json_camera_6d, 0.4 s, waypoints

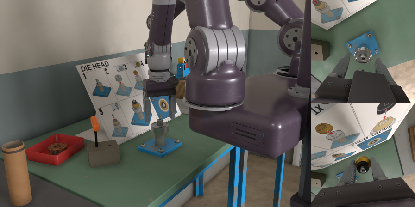R 12 -83 1270, 2 96 28, 78 -19 59, 41. L 14 41 1066, 2 96 29, 96 -10 27, 72. Base. Camera 456, -2 -96 -29
{"right": {"position": [0.012, -0.083, 1.270], "rotation": [-0.621, -0.209, 0.755, 0.783, -0.191, 0.591], "gripper": 0.041}, "left": {"position": [0.014, 0.041, 1.066], "rotation": [-0.286, -0.273, 0.918, 0.958, -0.100, 0.268], "gripper": 0.072}, "base": [0.000, 0.000, 0.000]}

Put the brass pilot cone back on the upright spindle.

{"right": {"position": [0.012, -0.063, 1.220], "rotation": [-0.697, -0.189, 0.692, 0.717, -0.212, 0.664], "gripper": 0.035}, "left": {"position": [-0.002, -0.012, 1.043], "rotation": [-0.252, -0.264, 0.931, 0.967, -0.094, 0.235], "gripper": 0.069}, "base": [0.000, 0.000, 0.000]}
